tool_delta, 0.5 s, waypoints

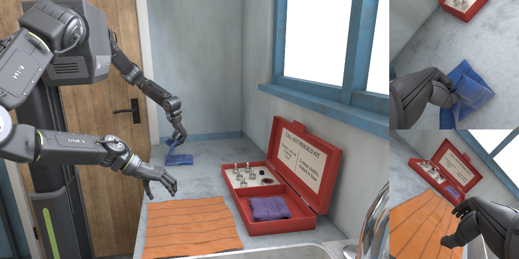R -118 397 686, 21 98 2, 97 -21 10, 53, tips 13 6 105, 18 72 106, 3 73 106, -11 73 103, -23 74 92. L -116 429 1196, -47 88 -3, -88 -47 -5, 0, tips 13 -34 103, 18 -41 105, 3 -40 105, -11 -38 103, -24 -40 92. Base. Camera 514, -1 28 96, 100 5 0

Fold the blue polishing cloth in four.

R500500500501500500499t500500500i500500500m500500500r500500500l500500499 L502487501494497505501t504470482i497521489m500509495l500500500 B500500500
